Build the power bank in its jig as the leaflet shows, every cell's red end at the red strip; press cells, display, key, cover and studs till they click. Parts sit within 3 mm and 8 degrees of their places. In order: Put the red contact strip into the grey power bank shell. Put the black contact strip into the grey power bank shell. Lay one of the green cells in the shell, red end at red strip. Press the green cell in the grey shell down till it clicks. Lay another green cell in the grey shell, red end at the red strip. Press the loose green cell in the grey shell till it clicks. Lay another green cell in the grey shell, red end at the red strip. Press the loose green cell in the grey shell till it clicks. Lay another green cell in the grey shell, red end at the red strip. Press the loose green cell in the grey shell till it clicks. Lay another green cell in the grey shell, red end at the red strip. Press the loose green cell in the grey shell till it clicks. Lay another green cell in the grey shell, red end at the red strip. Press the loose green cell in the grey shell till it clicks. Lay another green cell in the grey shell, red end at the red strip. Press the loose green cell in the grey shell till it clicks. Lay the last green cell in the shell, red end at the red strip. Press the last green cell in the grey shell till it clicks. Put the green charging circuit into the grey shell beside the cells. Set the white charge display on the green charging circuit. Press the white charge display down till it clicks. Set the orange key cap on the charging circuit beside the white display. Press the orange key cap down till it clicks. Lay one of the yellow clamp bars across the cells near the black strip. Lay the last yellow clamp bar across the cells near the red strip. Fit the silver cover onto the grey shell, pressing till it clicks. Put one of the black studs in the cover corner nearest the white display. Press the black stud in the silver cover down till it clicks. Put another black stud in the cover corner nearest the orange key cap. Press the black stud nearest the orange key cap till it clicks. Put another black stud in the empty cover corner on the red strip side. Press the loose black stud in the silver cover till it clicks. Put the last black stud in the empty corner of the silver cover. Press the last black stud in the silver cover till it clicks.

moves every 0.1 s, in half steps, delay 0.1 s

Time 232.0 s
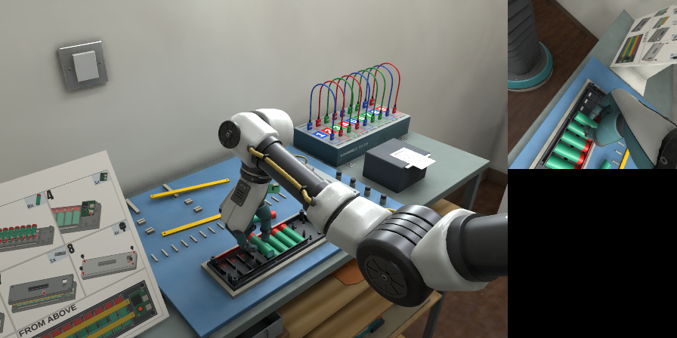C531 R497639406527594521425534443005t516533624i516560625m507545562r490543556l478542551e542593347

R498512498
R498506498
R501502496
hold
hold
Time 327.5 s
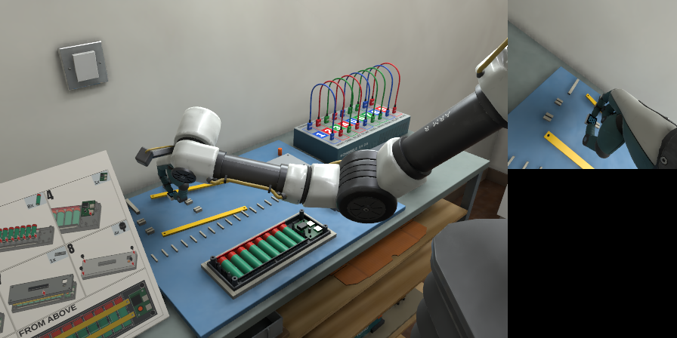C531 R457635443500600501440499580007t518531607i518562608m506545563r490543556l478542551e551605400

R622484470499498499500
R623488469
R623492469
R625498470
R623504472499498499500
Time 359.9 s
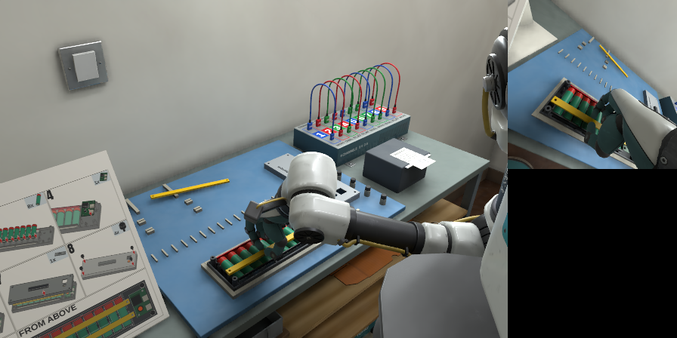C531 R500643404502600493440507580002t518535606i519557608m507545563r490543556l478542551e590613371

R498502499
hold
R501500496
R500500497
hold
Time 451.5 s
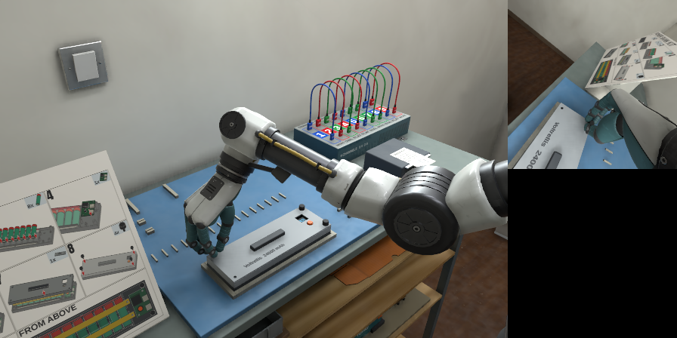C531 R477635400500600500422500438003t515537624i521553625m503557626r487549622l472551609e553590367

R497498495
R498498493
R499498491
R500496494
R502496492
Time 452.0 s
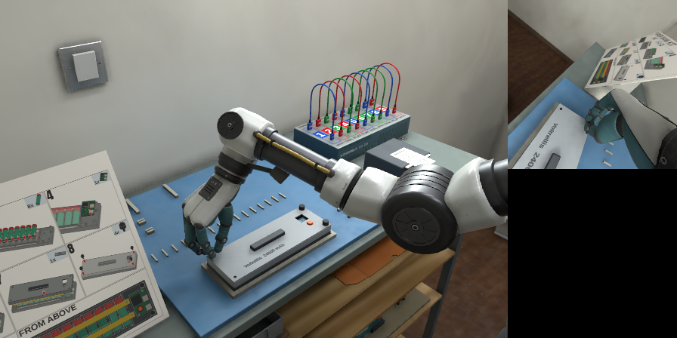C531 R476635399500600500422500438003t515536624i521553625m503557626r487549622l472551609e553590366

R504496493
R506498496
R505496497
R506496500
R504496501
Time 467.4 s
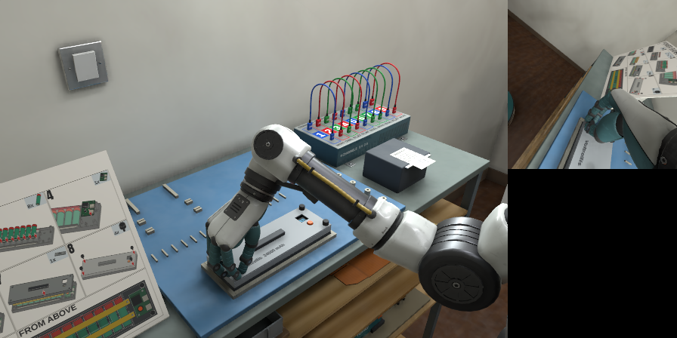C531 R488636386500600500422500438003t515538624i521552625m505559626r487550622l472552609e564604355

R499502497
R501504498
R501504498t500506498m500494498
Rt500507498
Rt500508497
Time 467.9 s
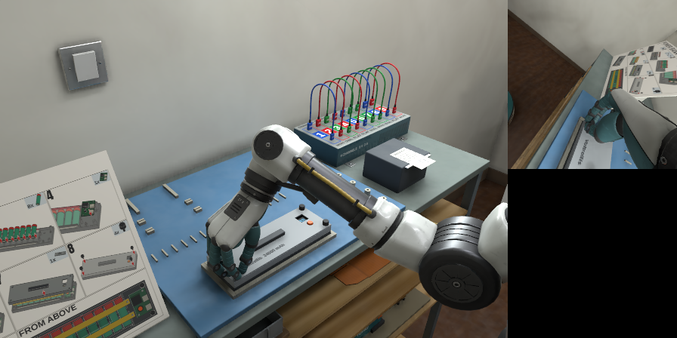C531 R488636386500600500422500438002t515538624i521552625m504558625r487550622l472552609e564603355

Rm500494497
Ri499498500
R501498496
R501488496
R501476496t499505499i500499499m500495498
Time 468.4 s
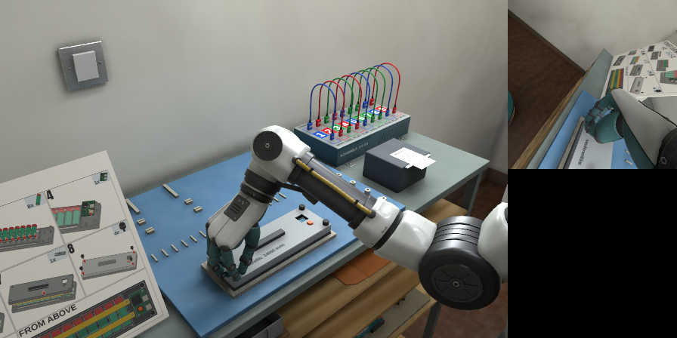C531 R488636386500600500422500438002t516538624i521552625m504558625r487550622l472552609e564603355

R501474496
R501482498m501494498
R501490498
hold
hold
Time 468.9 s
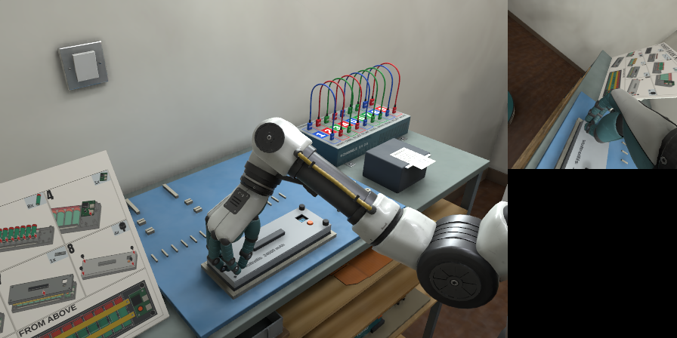C531 R488633386500600500422500438003t515538624i521552625m504558626r487550622l472552609e563603355

hold
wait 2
R499502497
R499510497503500499500
R499512496
R501510496
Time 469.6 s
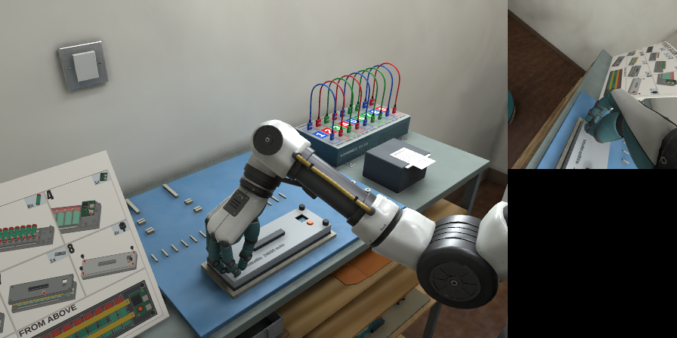C531 R488635386501600501422501438003t515538624i521552625m504558626r487550622l472552609e563603355

R503504499
R504500501
hold
R500498500
R498498499
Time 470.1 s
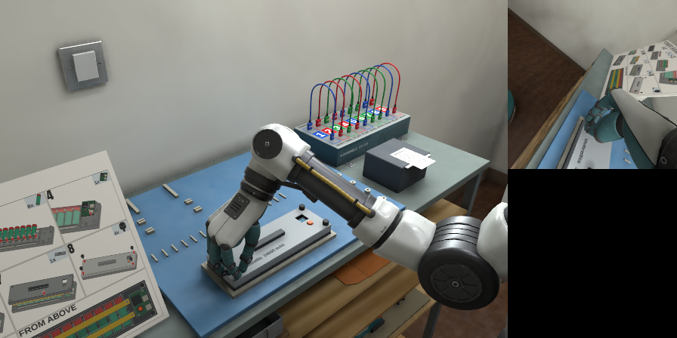C531 R488635387500600501422501438003t515538624i521552625m504558626r487550622l472552609e564603355

R496498499
R497496495
R498496493
R499496491
R501498492
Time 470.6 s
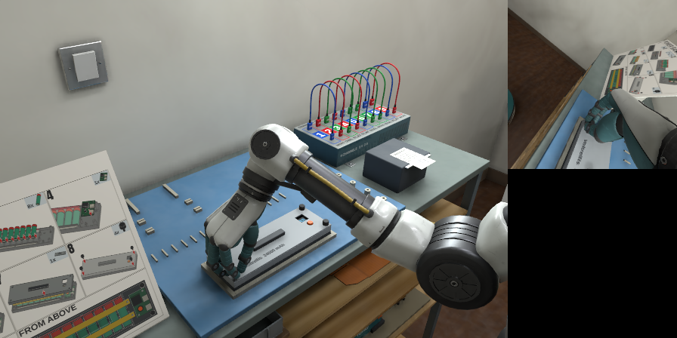C531 R487636386500600501422501438003t515538624i521552625m504558626r487550622l472552609e563603355

hold
R504498495
R506496496
R507498498
hold
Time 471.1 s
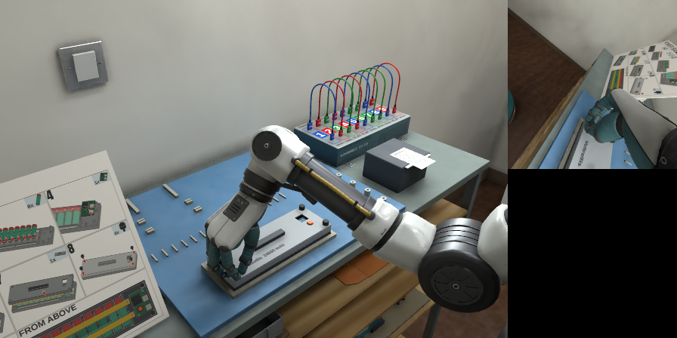C531 R488636386500600501422501438003t515537624i521552625m504558626r487550622l472552609e564604354

R504498501
R500498500
R498500499
R499502497t499507498m500495498
R499504497
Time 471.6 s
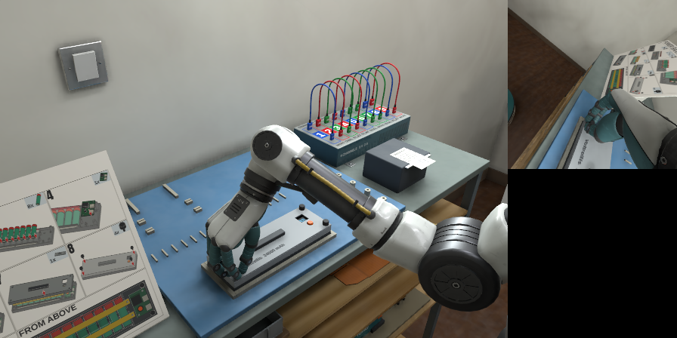C531 R488636386500600501422501438003t515538624i521552625m504558626r487550622l472552609e564603355

Rt499506498
hold
hold
hold
hold
Rt499503499m500497499
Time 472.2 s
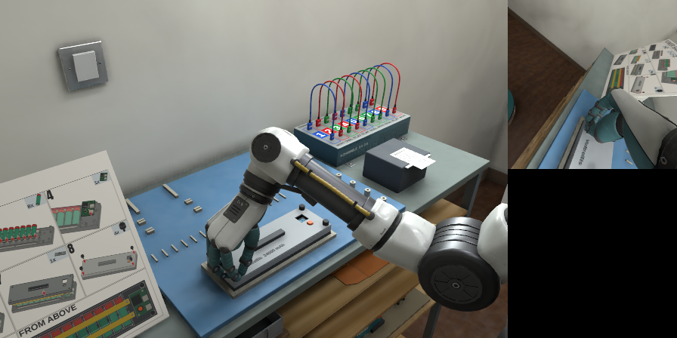C531 R488637386501600501422501438003t515538624i521552625m504558626r487550622l472552609e564603355

Rt500500501i500500501m500499500
Rt500498500i500502500m500502500r500502500l500502500
Rt500496500i500505500m500504500r500505500l500505500
Rt500494499i500510499m500507499r500509499l500510500
Ri500509500m500504499r500509500l500511500
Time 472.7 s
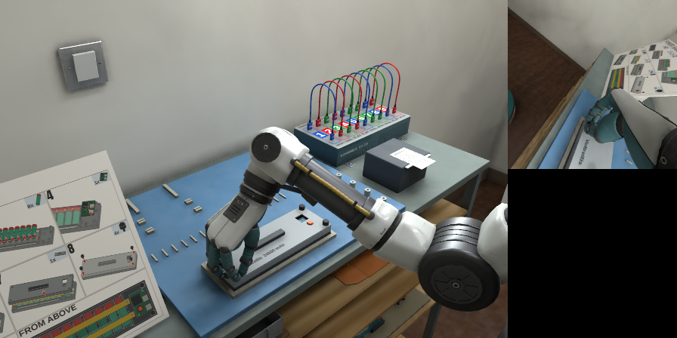C531 R488637386500600501422501438012t515533625i521557625m504563626r487555621l472557609e564603355

Rm500501500r500508500
Rt500499500i500502501l500505500
R501492496l500502500
R501484496
R506480500
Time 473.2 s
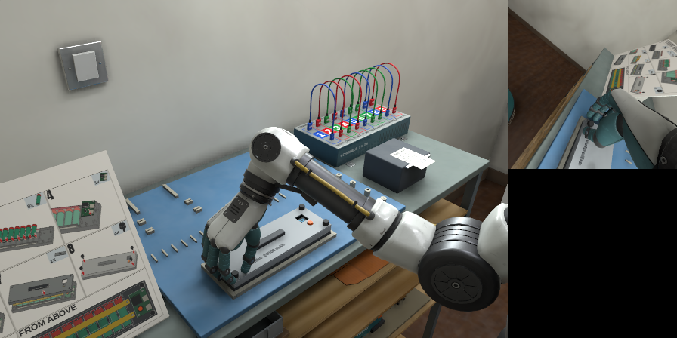C531 R488636386500600501422501438018t515530624i521563625m504564626r487563621l472566609e564603355

R512482502
R518488504m500499500
R518496504
R514506502
R509518499
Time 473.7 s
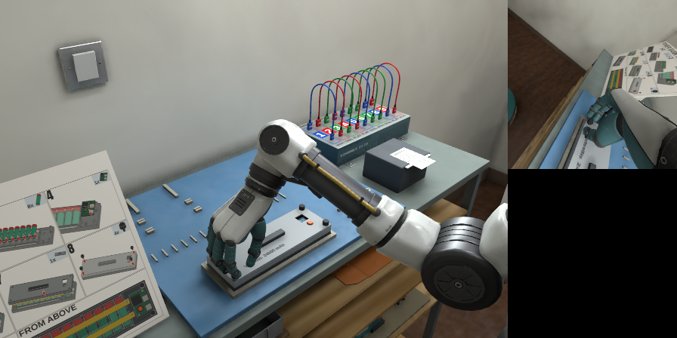C531 R491634387500600501422501438018t515530624i521563625m504563626r487563621l472566609e566604356

R508528496499500497500
R509538497500500494500
R513542498m501503502
Rm501504504
Rm501505506
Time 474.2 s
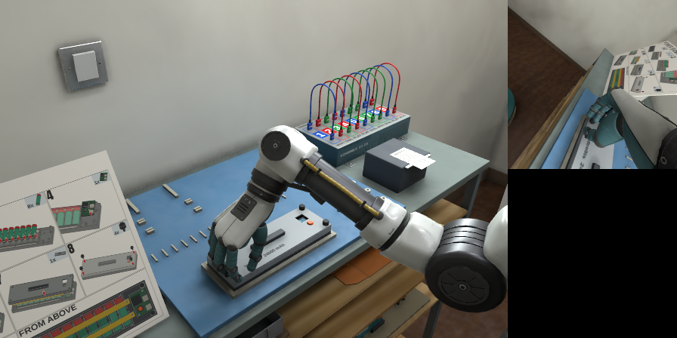C531 R490637387499600501422500437016t515530624i521563625m504560620r487563621l472566609e567605356

Rm500506507
Rm500506508
R515530499m500507509
R511506499498502493500
R506484500499502496500m500508509
R504476499499500497500m500508507
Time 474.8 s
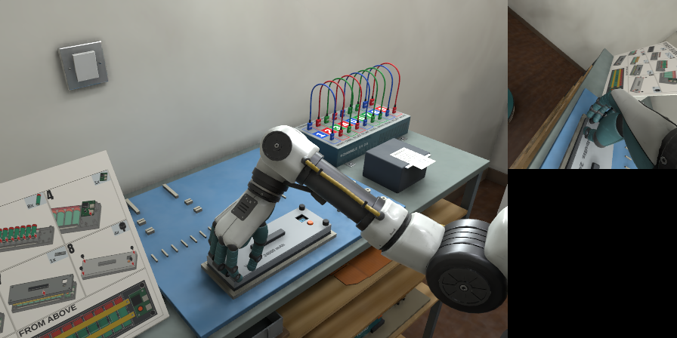C531 R491635387499600501421500438017t515530624i521563625m504562625r487563621l472566609e567605356

R501472498t500495500i500506500m500513503r500506500l500506500
R499466496t500483500i500518500m500523499r501516500l499516500
R499460496t500483500i500518500m500514496l500515500
R499450496i500511500m500505496r500512500l501510500
R501440498m500498497l501505500
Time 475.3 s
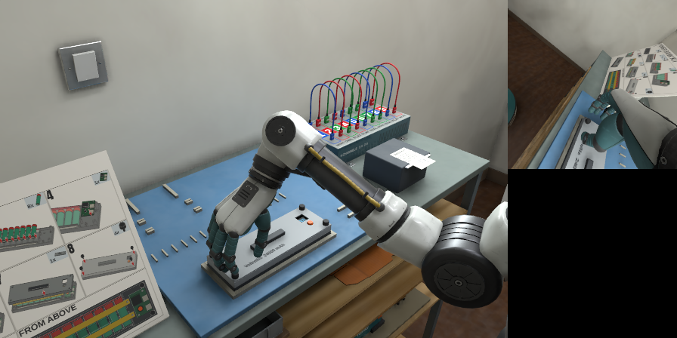C531 R491628388500600501422501438052t515515624i521580626m504584627r488578622l472581609e565603357

R501436498
R501440498
R501450496
R501462496
hold
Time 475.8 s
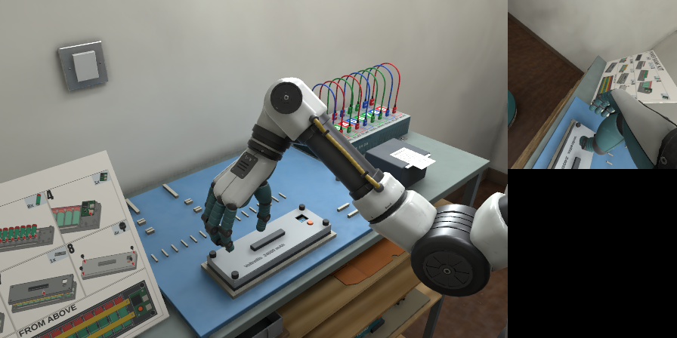C531 R491615388500600501422501438054t515512624i521581626m504582625r487582622l472584610e562600359

R499490497
hold
hold
hold
hold
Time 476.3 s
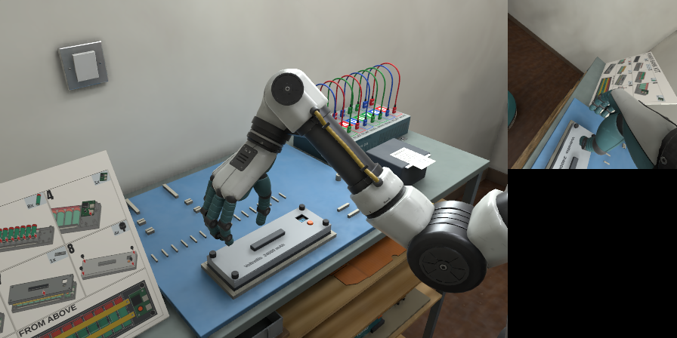C531 R491613388500600501422501438054t515512624i521581626m504582625r487582622l472584610e561600359

hold
hold
hold
hold
hold
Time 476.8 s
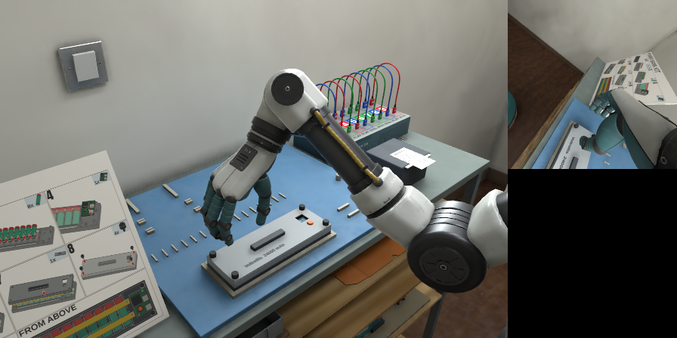C531 R491613388500600501422501438054t515512624i521581626m504582625r487582622l472584610e561600359

done
